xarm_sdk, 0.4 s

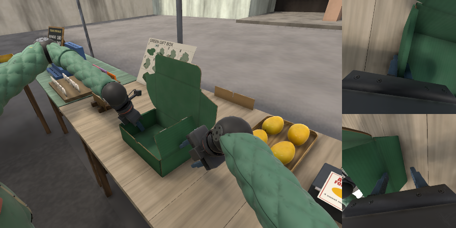R 616 -168 75, 0 66 -75, -1 -75 -66, 60. L 620 136 20, 39 0 -92, 0 -100 0, 9. Base. Camera 298 -484 513, 53 66 -53, 76 -65 -5
right.set_servo_cartesian([616.1, -167.5, 74.7, -139.0, 0.1, -0.4])
right.set_gripper_position(461)
left.set_servo_cartesian([620.2, 136.2, 20.1, 180.0, -22.8, -0.3])
left.set_gripper_position(71)
base.move(0.0, 0.0, 0.0)

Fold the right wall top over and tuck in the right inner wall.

right.set_servo_cartesian([616.1, -125.2, 86.7, -150.9, 0.0, -0.5])
right.set_gripper_position(323)
left.set_servo_cartesian([621.9, 136.7, 6.9, 179.8, -25.0, -0.2])
left.set_gripper_position(0)
